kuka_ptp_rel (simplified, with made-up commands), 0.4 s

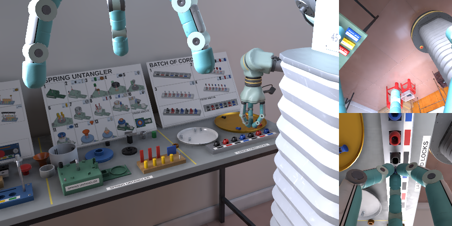R joints -44 25 50 120 89 -121 -57, 83 -522 72, 1 0 -100, 25 97 0, 5, tips 0 -11 147, 9 5 147, -9 5 147. L joints 123 37 -109 80 -105 118 -91, 538 260 497, 0 0 -100, 0 -100 0, 142, tips 0 82 147, 71 -41 147, -71 -41 147. Torso joints 470. Base. Camera 536 581 553, -12 -93 -34, -99 15 -5

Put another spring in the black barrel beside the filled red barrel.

R: PTP_REL {A1 1.91, A2 -1.47, A3 -1.51, A4 -2.58, A5 -3.84, A6 1.54, A7 -3.63}
R: GRIP(0.0)
